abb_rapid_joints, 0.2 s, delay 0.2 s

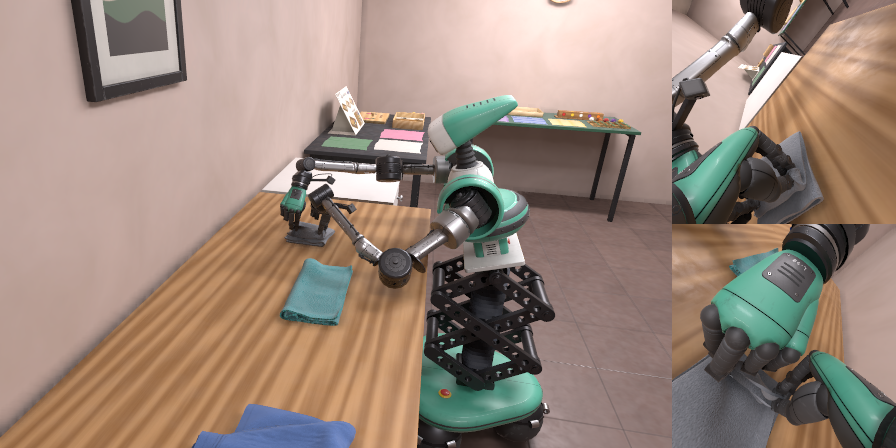R joints 103 -8 -67 32 89 -74 -58, 670 110 850, 15 -7 -99, 0 100 -8, 0, tips 16 34 126, 23 48 125, 7 47 125, -10 43 56, -22 42 51. L joints 67 39 -34 98 90 -80 -52, 572 106 850, 21 -16 -97, 0 99 -16, 0, tips 12 -36 125, 23 -50 126, 7 -51 126, -10 -43 56, -22 -42 51. Torso joints 121. Base. Camera 215 1651 1540, 18 -90 -39, -98 -21 3
T_ROB_R: MoveAbsJ [103.2,-7.7,-66.5,32.1,89.4,-73.5,-57.6], vmax, fine, tool0;
T_ROB_R: g_MoveTo 0.0;
T_ROB_R: Set_thumb [16.2,34.5,125.7];
T_ROB_R: Set_index [23.3,48.1,124.9];
T_ROB_R: Set_middle [6.7,47.2,125.2];
T_ROB_R: Set_ring [-10.1,43.4,55.8];
T_ROB_R: Set_little [-21.8,41.7,51.0];
T_ROB_L: MoveAbsJ [66.6,39.3,-34.0,98.1,89.5,-79.5,-52.4], vmax, fine, tool0;
T_ROB_L: g_MoveTo 0.0;
T_ROB_L: Set_thumb [12.0,-36.1,124.8];
T_ROB_L: Set_index [23.3,-50.4,125.6];
T_ROB_L: Set_middle [7.3,-51.2,126.2];
T_ROB_L: Set_ring [-10.3,-43.0,56.0];
T_ROB_L: Set_little [-21.9,-41.5,50.9];
Set_torso [121.0];
Set_base [0.0,0.0,0.0];

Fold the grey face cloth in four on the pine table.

T_ROB_R: MoveAbsJ [106.3,-3.4,-72.6,36.2,97.4,-73.4,-57.0], vmax, fine, tool0;
T_ROB_R: Set_thumb [17.7,60.9,115.5];
T_ROB_R: Set_index [20.8,39.7,121.1];
T_ROB_R: Set_middle [4.9,38.3,119.8];
T_ROB_R: Set_ring [-10.4,43.0,55.8];
T_ROB_R: Set_little [-21.4,41.5,51.2];
T_ROB_L: MoveAbsJ [70.2,36.8,-35.8,98.1,87.7,-80.9,-48.6], vmax, fine, tool0;
T_ROB_L: Set_thumb [16.7,-59.3,116.2];
T_ROB_L: Set_index [20.7,-40.5,121.6];
T_ROB_L: Set_middle [5.2,-39.3,119.8];
T_ROB_L: Set_ring [-10.7,-42.5,55.8];
T_ROB_L: Set_little [-21.3,-41.2,51.2];
Set_base [-0.2,0.0,0.0];
